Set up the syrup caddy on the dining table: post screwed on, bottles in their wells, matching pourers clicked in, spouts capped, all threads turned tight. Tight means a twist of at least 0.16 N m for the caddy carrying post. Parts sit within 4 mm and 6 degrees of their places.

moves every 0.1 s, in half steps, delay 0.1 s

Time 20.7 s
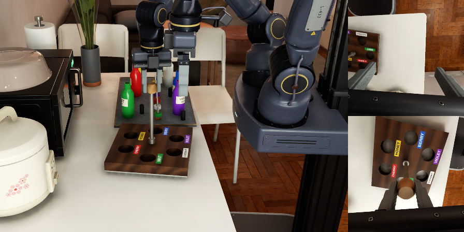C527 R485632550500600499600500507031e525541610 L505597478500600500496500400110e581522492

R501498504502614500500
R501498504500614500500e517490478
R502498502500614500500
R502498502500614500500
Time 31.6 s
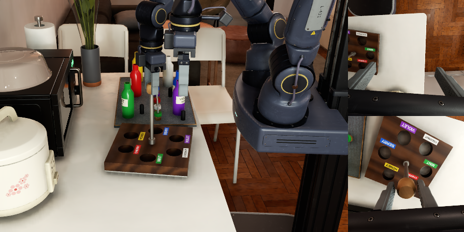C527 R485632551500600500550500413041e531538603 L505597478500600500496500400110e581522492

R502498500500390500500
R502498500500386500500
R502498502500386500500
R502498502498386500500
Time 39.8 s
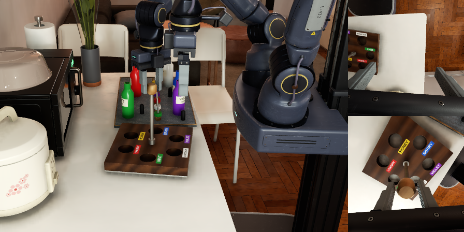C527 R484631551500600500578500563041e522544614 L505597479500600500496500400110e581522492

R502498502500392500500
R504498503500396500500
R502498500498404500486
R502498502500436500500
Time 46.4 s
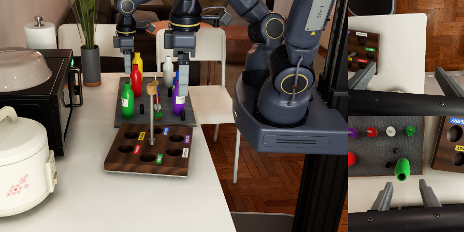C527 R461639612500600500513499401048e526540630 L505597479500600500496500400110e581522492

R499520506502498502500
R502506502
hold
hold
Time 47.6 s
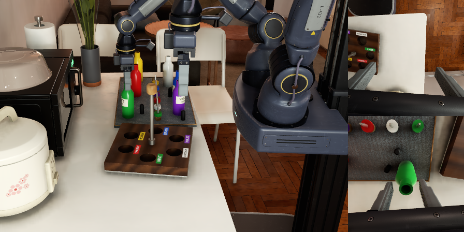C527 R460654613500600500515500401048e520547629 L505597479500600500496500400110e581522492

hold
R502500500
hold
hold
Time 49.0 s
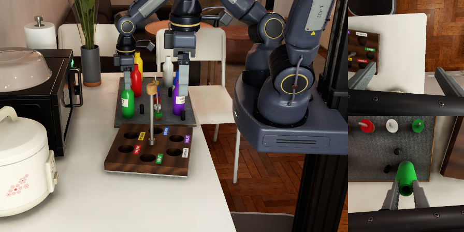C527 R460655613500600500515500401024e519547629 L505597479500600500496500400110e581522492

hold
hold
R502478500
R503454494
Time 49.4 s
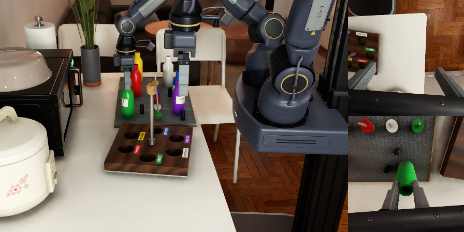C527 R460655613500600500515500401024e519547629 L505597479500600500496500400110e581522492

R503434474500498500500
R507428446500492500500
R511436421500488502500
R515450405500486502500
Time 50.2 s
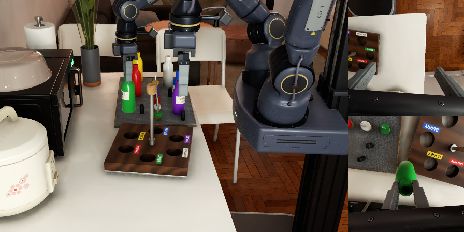C527 R463636586500600500528500404024e525541618 L505597479500600500496500400110e581522492

R521490390500484500500
R523488388500484500500
R529488389498484500500
R533490389498484500500
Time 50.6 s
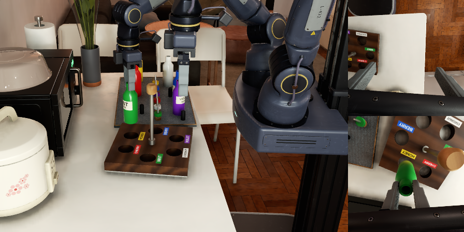C527 R467634562500600501539501408024e524543605 L505597479500600500496500400110e581522492

R540500394500484502500
R547512401500484502500
R552530414498486500500
R550544430498490500500
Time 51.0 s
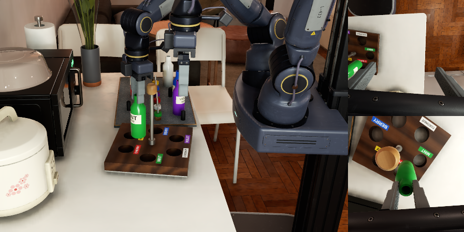C527 R476635537500600500551500414024e526547592 L505597478500600500496500400110e581522492

R534544460
R521538481500498500500
R506520499
hold
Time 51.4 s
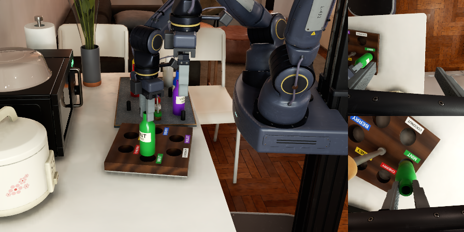C527 R482644528500600500554500416024e527551584 L505597478500600500496500400110e581522492

hold
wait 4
R501498504
hold
hold
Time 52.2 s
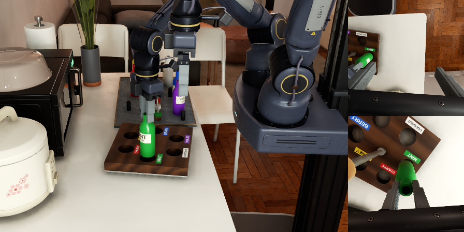C527 R482645529500600500553500416024e526552584 L505597478500600500496500400110e581522492

hold
R502504500
R502512498
R502520500
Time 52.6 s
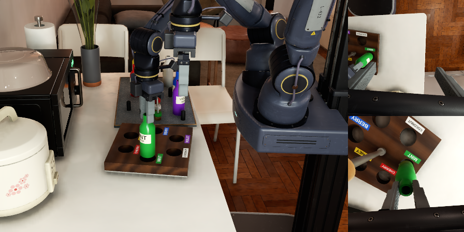C527 R482646529500600500554500416024e526552584 L505597479500600500496500400110e581522492

R502524500
R502526502
R502526502
R502522502
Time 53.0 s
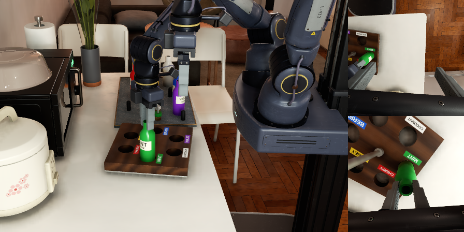C527 R482651529500600500553500415024e525554583 L505597479500600500496500400110e581522492

R504516503
R504510503
R502508500500500500513
R502502500
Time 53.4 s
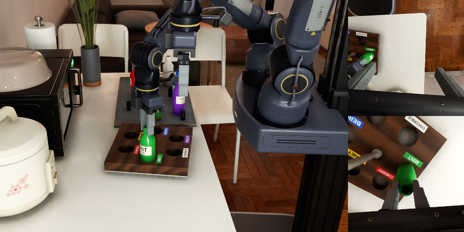C527 R482655529500600500553500415024e524556582 L505597479500600500496500400110e581522492

R502498502
hold
hold
hold
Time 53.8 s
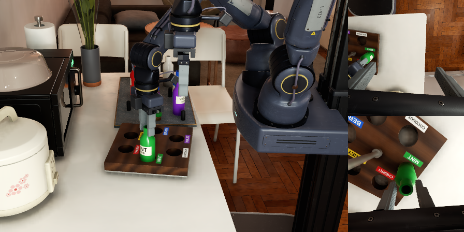C527 R482655529500600500553500415037e524557582 L505597478500600500496500400110e581522492

hold
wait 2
R502480500
R501460504
R494442515
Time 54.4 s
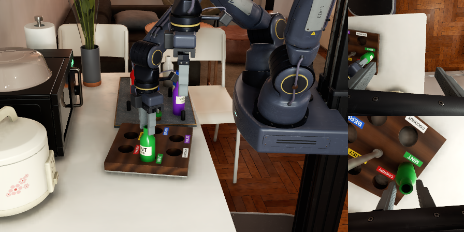C527 R482653528500600500553500415037e524556582 L505597478500600500496500400110e581522492

R483436534500502500512
R468440558500504500500
R459448581500506500500
R457462593500508500500
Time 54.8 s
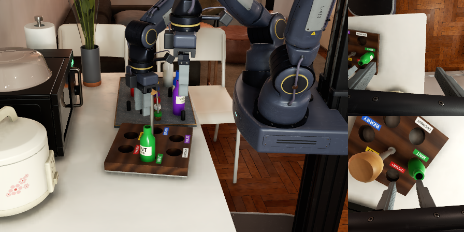C527 R477641537500600500552500415037e525550589 L506597479500600500496500400110e581522492

R458468599500508500500
R466478602500506500500
R470484605500506500500
R477488610500508500500
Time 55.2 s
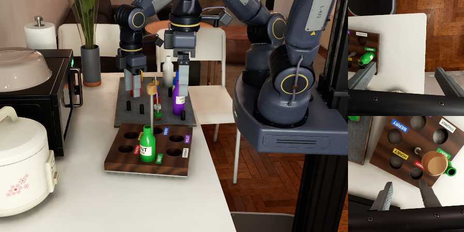C527 R469635558500600500547500412049e524545602 L505597478500600500496500400110e581522492

R484492607500508500500e501484567
R489496610500508500500
R493498610500506500500
R497498611502506500500
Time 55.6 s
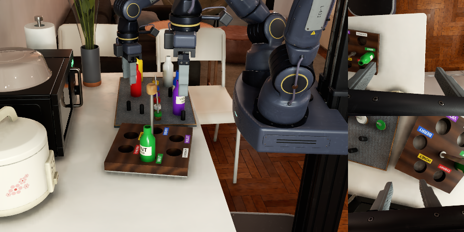C527 R466634578500600499543499410049e525541616 L505597479500600500496500400110e581522492

R499496611502508500500
R503496611500508500500
R504494609500506500500
R503490611500506500500
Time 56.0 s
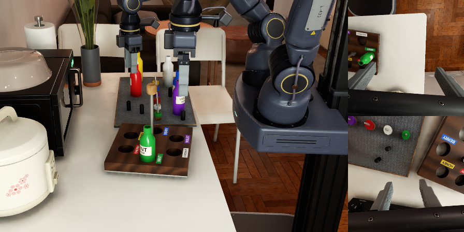C527 R465633604500600500538500407049e529537628 L505597479500600500496500400110e581522492

R503488611500508500500
R504492609500508500500
R502494607500506500500
R501498611502506500500
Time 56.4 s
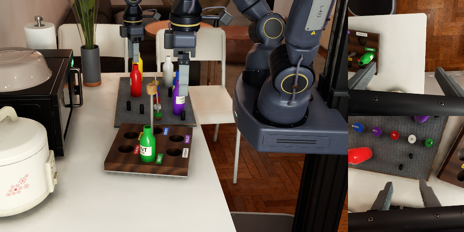C527 R466632626500600500533500406049e533536639 L506597479500600500496500400110e581522492

R499504611502508500500
R498514609500508500500
R496524604500506500500
R496534590500504500500
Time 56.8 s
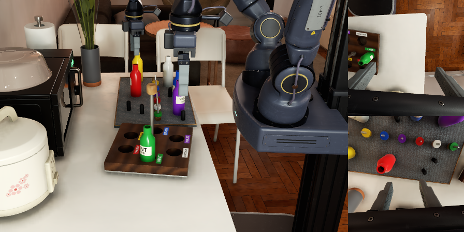C527 R465633650500600500528500404049e535538647 L505597479500600500496500400110e581522492

R496542574
R498540548
R499532524
R501518508
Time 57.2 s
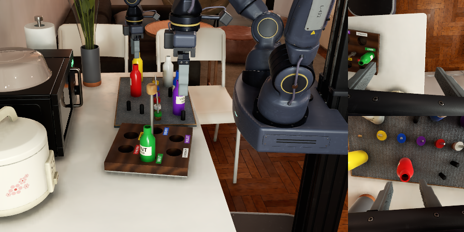C527 R464642663500600500527499404049e531543653 L505597479500600500496500400110e581522492

hold
hold
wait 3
R503498496
hold
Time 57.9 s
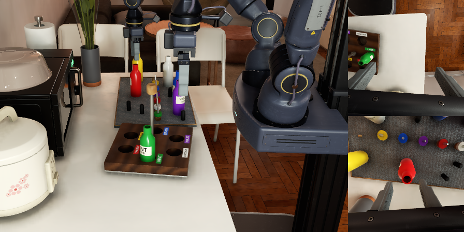C527 R464643664500600500527500404049e530544654 L505597479500600500496500400110e581522492

hold
hold
R502518500
R502538500
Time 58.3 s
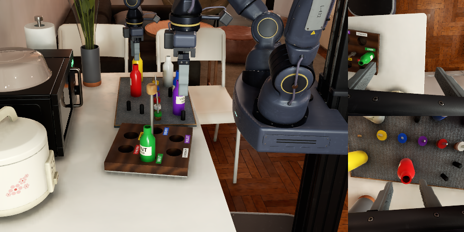C527 R464643663500600500527500404049e530544654 L505597479500600500496500400110e581522492

R502546500
R500542500
R500530500
R502518500500500502469
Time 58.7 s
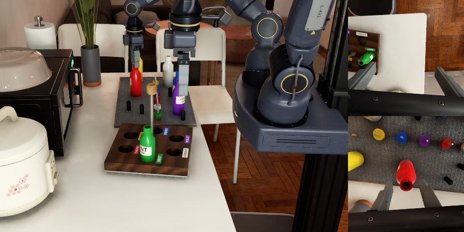C527 R464652663500600500527500404049e527548654 L505597479500600500496500400110e581522492

R502508500
R502504500
R502502498
hold
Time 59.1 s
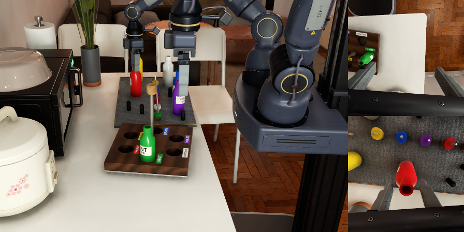C527 R464655663500600500527500404049e526549655 L506597479500600500496500400110e581522492

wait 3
R502498500500500500493
R502498500500500500504
hold
hold
R502476500
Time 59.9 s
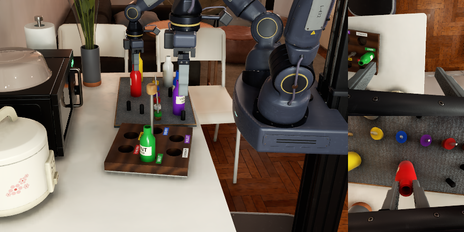C527 R464655663500600500527500404024e526549655 L505597479500600500496500400110e581522492

R503454496
R501436476500504500500
R505434450500506500500
R504436422500508500500
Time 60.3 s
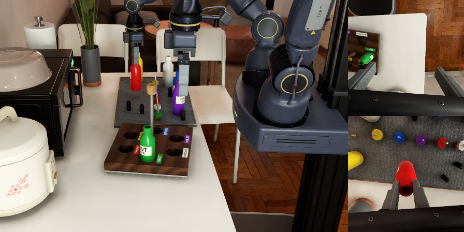C527 R464648662500600500526500403024e529546653 L505596479500600500496500400110e581522492

R505450404500512500500
R502464391500514500500
R502474391500514500500
R503482387500514500500
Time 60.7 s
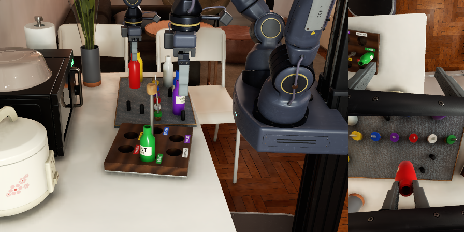C527 R464637640500600500517500401024e532539645 L505597479500600500496500400110e581522492

R503488387500512500500
R503492389500512500500
R501494387498514500500
R501496389498514500500
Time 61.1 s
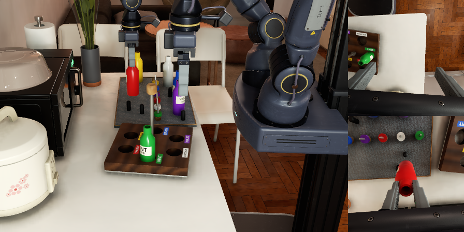C527 R464635616500600501507501400024e531537634 L505597479500600500496500400110e581522492

R500494391500514500500
R501490387500514500500
R503488387500512502500
R502488391498512502500
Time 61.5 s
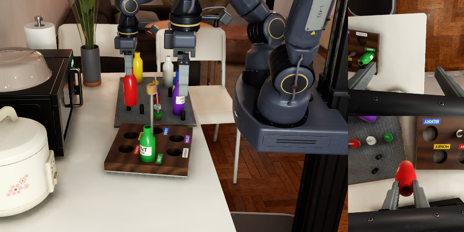C527 R464634592500600500497500400024e528538621 L505597479500600500496500400110e581522492

R501488387498514500500
R501494389500514500500
R503500387500514500500
R504510392500512502500
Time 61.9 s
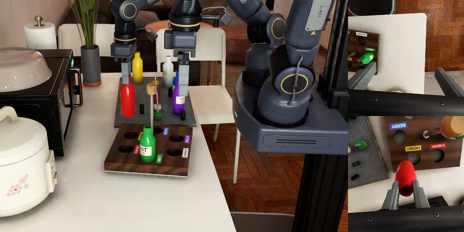C527 R464632568500600500487500401024e526541607 L505597479500600500496500400110e581522492

R504518396500512502500
R503530402498510500500
R503540418498506500500
R503544448
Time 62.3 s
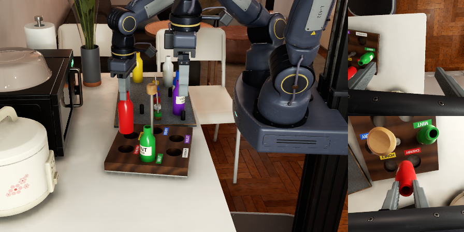C527 R464638547500600500479500402024e524550592 L505597478500600500496500400110e581522492

R503538474
R501520496
R502506502
hold
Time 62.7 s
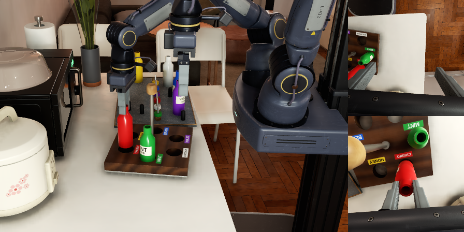C527 R464645541500600500479500402024e522556586 L505597479500600500496500400110e581522492

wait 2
R502496502
hold
R501496504
R501496504
hold
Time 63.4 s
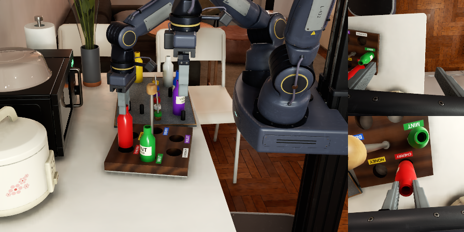C527 R464645542500600500479500402024e522556587 L505597478500600500496500400110e581522492

hold
R502506500
R504516501
R504524501
R502524502
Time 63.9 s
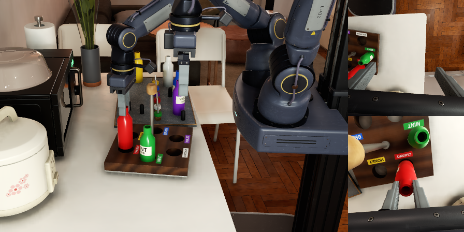C527 R464646542500600500479500402024e521556586 L505597479500600500496500400110e581522492

R502526502
R502526502
R504524501
R502516500
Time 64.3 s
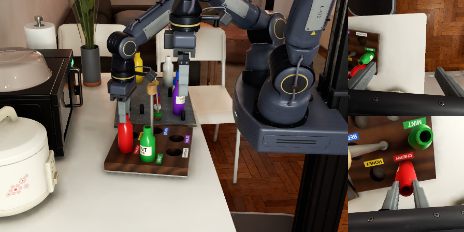C527 R465652542500600500479500402024e520559585 L505597479500600500496500400110e581522492

R502510502
R502506502500500500512
hold
R502500502
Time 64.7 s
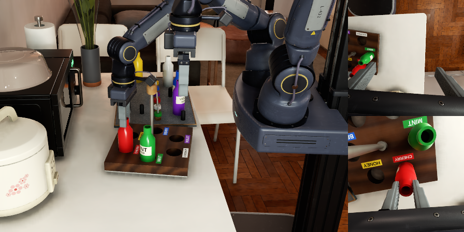C527 R464655542500600500479500402024e519560585 L506597479500600500496500400110e581522492

hold
hold
hold
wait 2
R502478502
